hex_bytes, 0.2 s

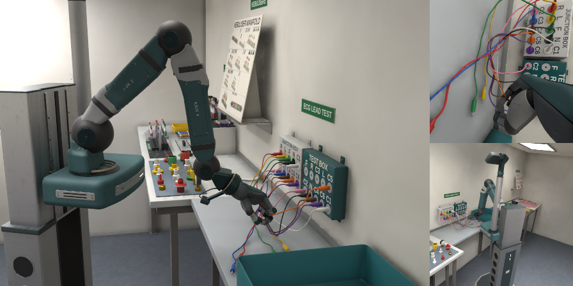R 150 492 1150, 46 70 -55, 75 3 66, 0, tips 18 40 107, 19 51 109, 7 43 75. Base. Camera 575, 0 22 98, 100 0 0

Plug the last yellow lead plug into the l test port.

6E283871B8A086466FFFF7FD813801800800800800800800800800800
